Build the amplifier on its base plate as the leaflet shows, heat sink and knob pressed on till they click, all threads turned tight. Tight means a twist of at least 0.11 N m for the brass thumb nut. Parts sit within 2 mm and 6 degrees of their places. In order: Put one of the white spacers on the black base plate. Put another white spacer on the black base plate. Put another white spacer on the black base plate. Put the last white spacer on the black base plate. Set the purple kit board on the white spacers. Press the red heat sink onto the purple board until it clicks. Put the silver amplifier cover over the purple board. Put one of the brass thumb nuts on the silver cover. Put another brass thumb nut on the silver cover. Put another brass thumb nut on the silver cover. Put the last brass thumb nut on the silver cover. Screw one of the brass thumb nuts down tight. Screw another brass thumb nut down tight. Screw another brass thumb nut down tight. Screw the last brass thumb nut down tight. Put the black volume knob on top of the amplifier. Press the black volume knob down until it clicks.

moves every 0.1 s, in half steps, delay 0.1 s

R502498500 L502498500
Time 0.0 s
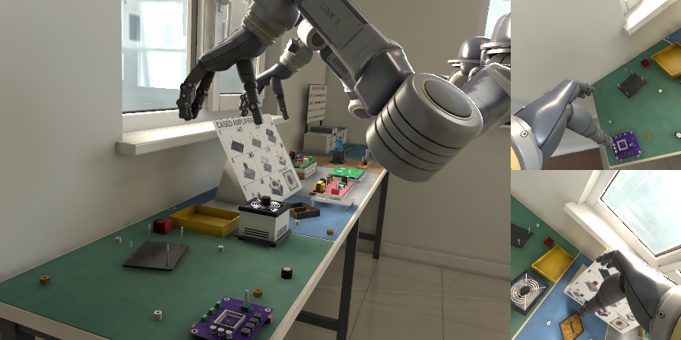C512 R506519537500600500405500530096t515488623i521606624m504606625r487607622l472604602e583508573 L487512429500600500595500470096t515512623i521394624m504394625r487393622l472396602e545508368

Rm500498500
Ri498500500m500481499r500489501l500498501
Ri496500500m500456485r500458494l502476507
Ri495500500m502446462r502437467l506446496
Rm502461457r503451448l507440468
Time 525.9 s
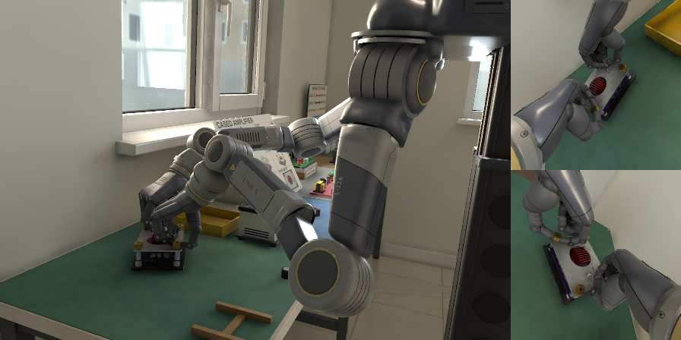C512 R448585480493599491431489429000t516542603i520551605m507545563r490543556l478542551e536535542 L464583455500600500594500465002t517466606i519442608m507456571r490459563l479460557e527561384

Lt499488494
Lt499488495
Lt499488495i499511495
Lt500487495i499511495
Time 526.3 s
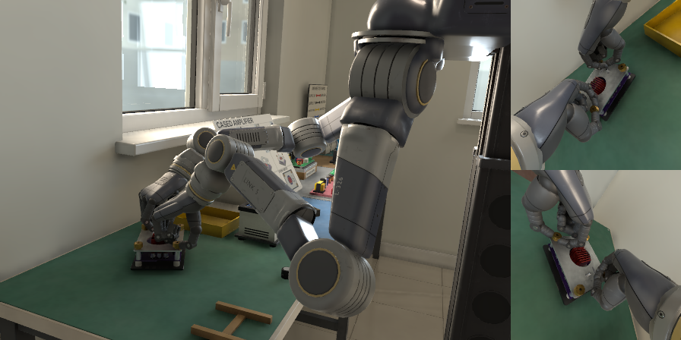C512 R448585480493599491431489429000t516542603i520551605m507545563r490543556l478542551e536535542 L464583455500600500594500465000t513465606i522443608m507456571r490459563l479460557e528561384

hold
Lt497499500i504500500
Lt496502500i504496501
Li503495500
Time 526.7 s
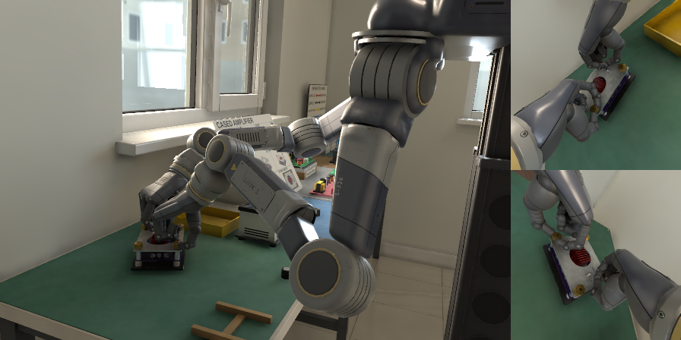C512 R448585480493599492431489429000t516542603i520551605m507545563r490543556l478542551e536535542 L464583454500600500594500465000t509465607i527444608m507456571r490459563l479460557e528561384

Lt500502499i500496500
Lt506503500i496496500
Lt510503500i492496500
Lt510503500i491497500
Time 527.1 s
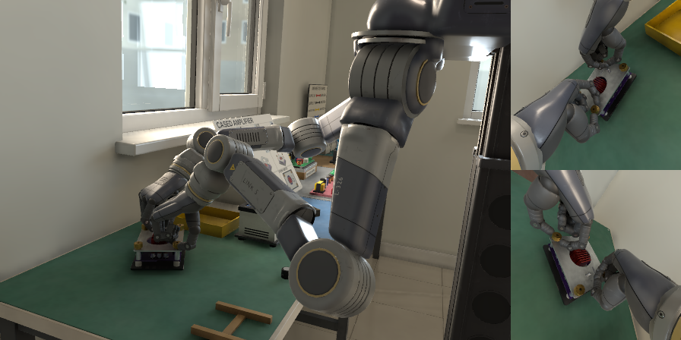C512 R448585480493599492431489429000t516542603i520551605m507545563r490543556l478542551e536535542 L464583454500600500594500465006t514468606i524439608m507456571r490459563l479460557e528561383

Lt506499499i495501500
Lt502493498i498508498
Lt500488496i501513496
Lt498489496i502513495
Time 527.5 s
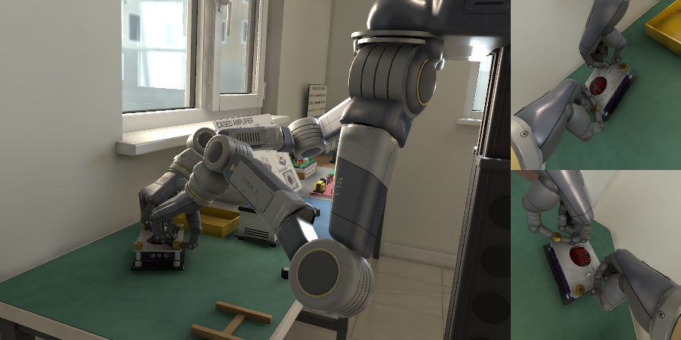C512 R448585480493599491431489429000t516542603i520551605m507545563r490543556l478542551e536535542 L464583454500600500594500465003t519466606i518441608m507456571r490459563l479460557e528561384

Lt498490496
Lt498490495
Lt499489495i503511494
Lt499488495
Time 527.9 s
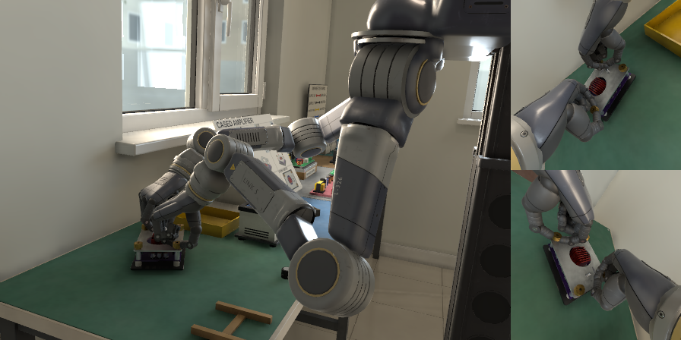C512 R448585480493599491431489429000t516542603i520551605m507545563r490543556l478542551e536535542 L464583455500600500594500465002t517466606i518442608m507456571r490459563l479460557e527561384

Lt499488495i502511494
Lt499487494i499511494
Lt500487495
hold
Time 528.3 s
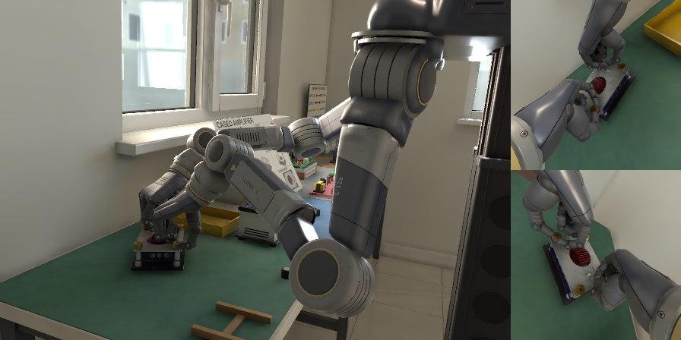C512 R448585480493599491431489429000t516542603i520551605m507545563r490543556l478542551e536535542 L464583455501600500594500465000t512464606i523444608m507456571r490459563l479460557e528561384

Lt498499500i504501500
Lt496501499i506499500
Lt495502499i505497500
Lt498502500i502496500
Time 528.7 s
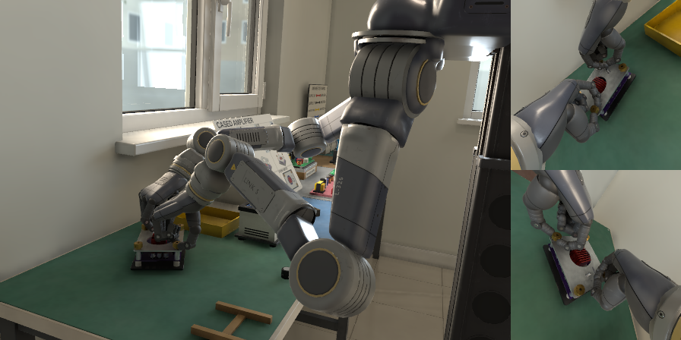C512 R448585480493599492431489429000t516542603i520551605m507545563r490543556l478542551e536535542 L464583454500600500594500465001t509465606i528444608m507456571r490459563l479460557e528561384

Lt504502500i497495500
Lt509503500i493496500
Lt510503500i490497500
Lt507500499i493499500
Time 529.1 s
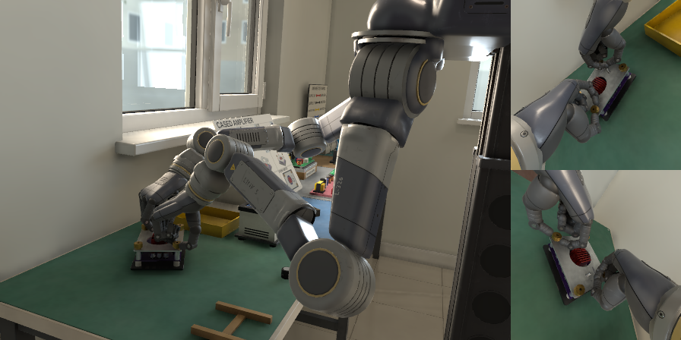C512 R448585480493599492431489429000t516542603i520551605m507545563r490543556l478542551e536535542 L464583454500600500594500465007t515469606i521438608m507456571r490459563l479460557e528561383

Lt504495498i497505498
Lt502490497i501511497
Lt501488496i502513496
Lt498489496i502512495
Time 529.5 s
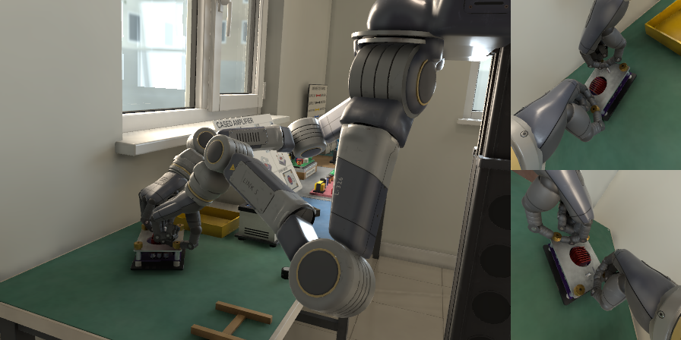C512 R448585480493599491431489429000t516542603i520551605m507545563r490543556l478542551e536535542 L464583454500600500594500465003t519466606i518441608m507456571r490459563l479460557e528561384

hold
Lt498489495
Li503512494
Lt499488494
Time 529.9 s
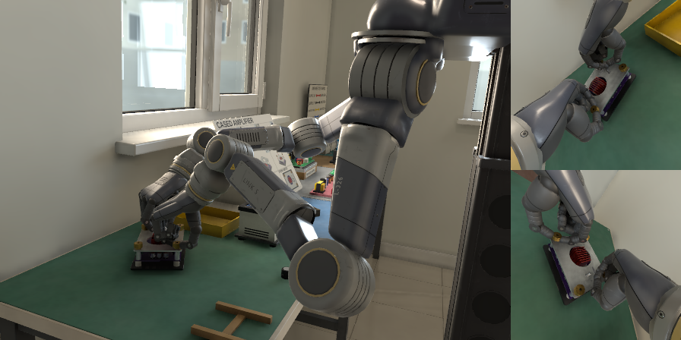C512 R448585480493599491431489429000t516542603i520551605m507545563r490543556l478542551e536535542 L464583454500600500594500465002t516466606i520442608m507456571r490459563l479460557e527561384

Lt499487494
Lt500487495
Li498511495
Lt502487495
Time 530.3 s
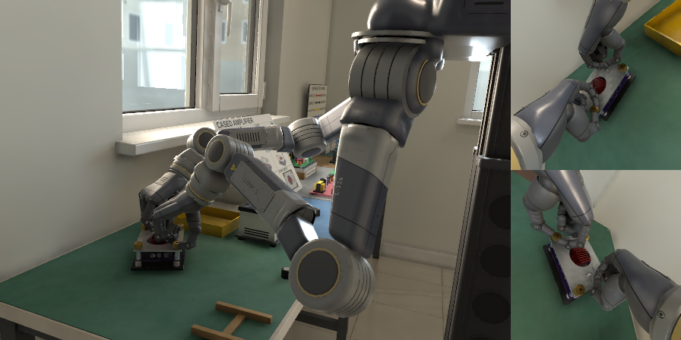C512 R448585480493599491431489429000t516542603i520551605m507545563r490543556l478542551e536535542 L464583455500600500594500465000t512464606i524444608m507456571r490459563l479460557e528561384

Lt497500500i503499500
Lt496503500i503495501
Li503495500
Lt501503500i499495500
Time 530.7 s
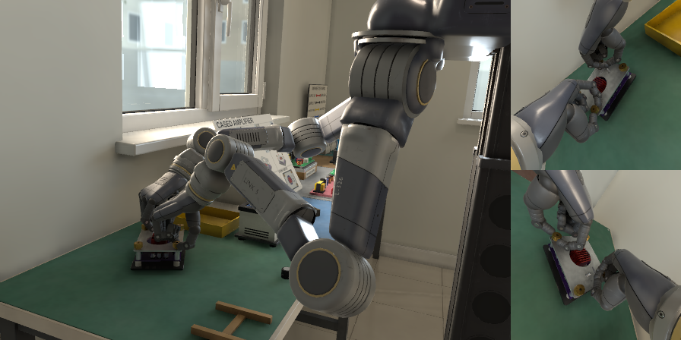C512 R448585480493599492431489429000t516542603i520551605m507545563r490543556l478542551e536535542 L464583454500600500594500465002t507466606i529442608m507456571r490459563l479460557e528561384

Lt507503500i494495500
Lt511503500i491496500
Lt510501499i492498500
Lt505498499i495503499
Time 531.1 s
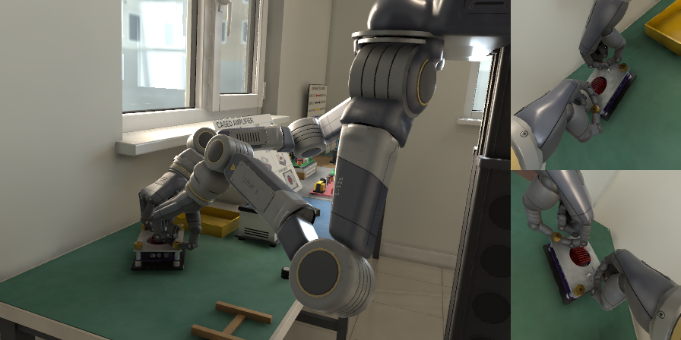C512 R448585480493599492431489429000t516542603i520551605m507545563r490543556l478542551e536535542 L464583454500600500594500465008t518469606i520437608m507456571r490459563l479460557e528561383

Lt501492497i499509497
Lt501488496i502513496
Lt498489496i502512495
hold
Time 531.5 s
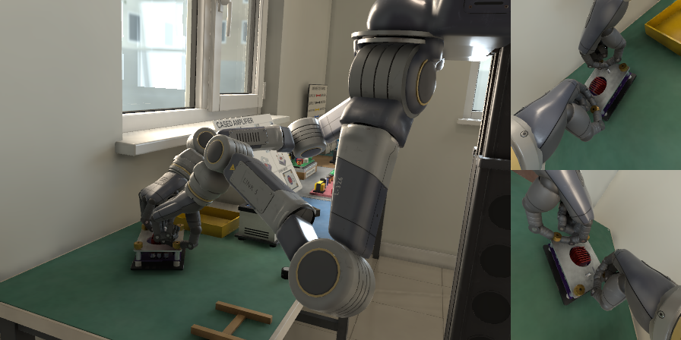C512 R448585480493599491431489429000t516542603i520551605m507545563r490543556l478542551e536535542 L464583454500600500594500465002t519466606i518442608m507456571r490459563l479460557e527561384

Li502511494
Lt499489495
Lt498489495
Lt498488495i503512495
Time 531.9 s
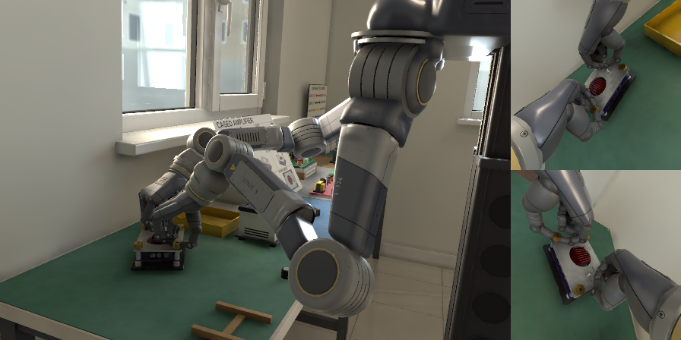C512 R448585480493599491431489429000t516542603i520551605m507545563r490543556l478542551e536535542 L464583455500600500594500465002t517465606i518442608m507456571r490459563l479460557e527561384

Lt498487495
hold
Lt501487495i498510495
Lt497499500i503500500
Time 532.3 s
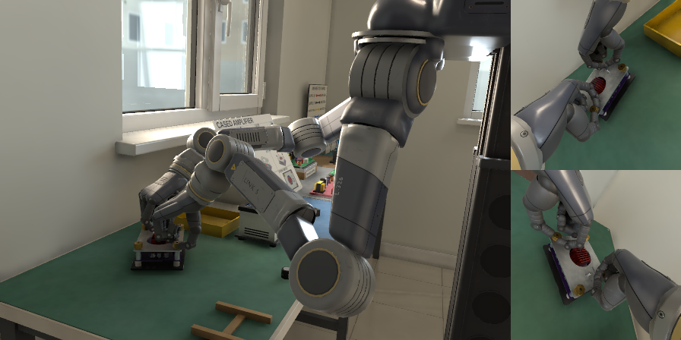C512 R448585480493599491431489429000t516542603i520551605m507545563r490543556l478542551e536535542 L464583455500600500594500465000t511464607i524445608m507456571r490459563l479460557e528561384

Lt496502500i505497500
Lt496502499i505496500
Lt499502499i501496500
Lt505503499i496496500
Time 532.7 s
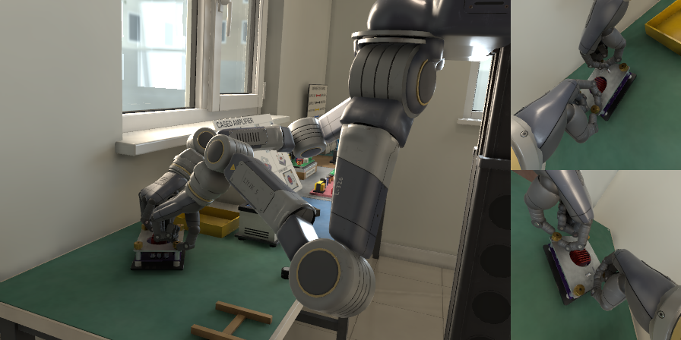C512 R448585480493599492431489429000t516542603i520551605m507545563r490543556l478542551e536535542 L464583454500600500594500465002t507466606i529442608m507456571r490459563l479460557e528561384

Lt510503500i492496500
Lt511503500i491497500
Lt507500500i494500500
Lt503494498i498507498
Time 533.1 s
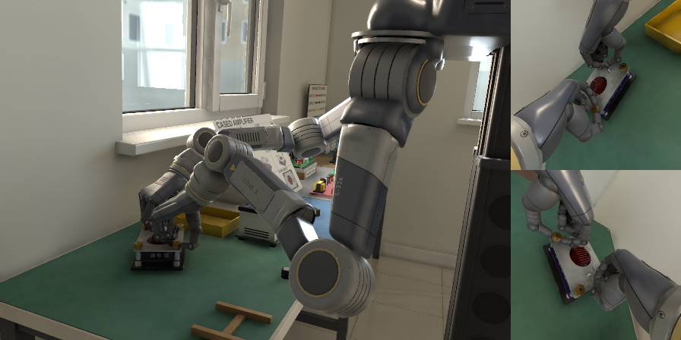C512 R448585480493599492431489429000t516542603i520551605m507545563r490543556l478542551e536535542 L464583454500600500594500465008t519469606i519438608m507456571r490459563l479460557e528561383

Lt500489497i501512496
Lt500488496i502512496
Lt498490496i502512495
Lt498490496
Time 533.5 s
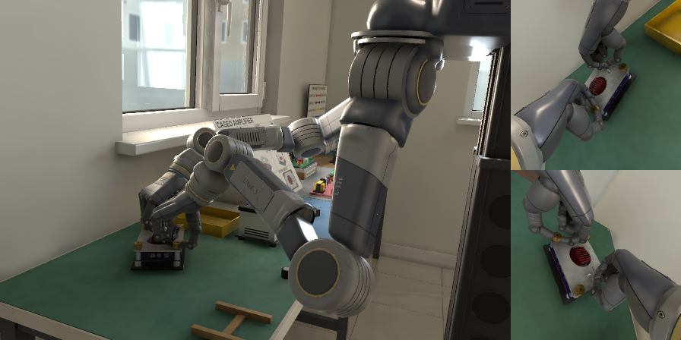C512 R448585480493599491431489429000t516542603i520551605m507545563r490543556l478542551e536535542 L464583454500600500594500465002t519466606i519442608m507456571r490459563l479460557e527561384

Lt498489495
Lt498489495i502511494
L498502498t498488494
Li502512494
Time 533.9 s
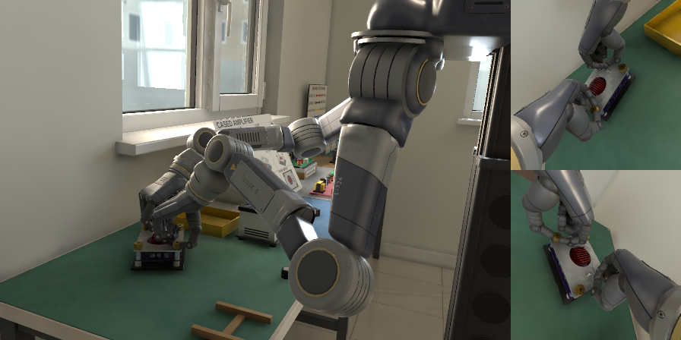C512 R448585480493599491431489429000t516542603i520551605m507545563r490543556l478542551e536535542 L464583455500600500594500465001t515465606i521442608m507456571r490459563l479460557e527561384

Lt500487495
Lt500487495
Li496509495
Lt497501500i502497501
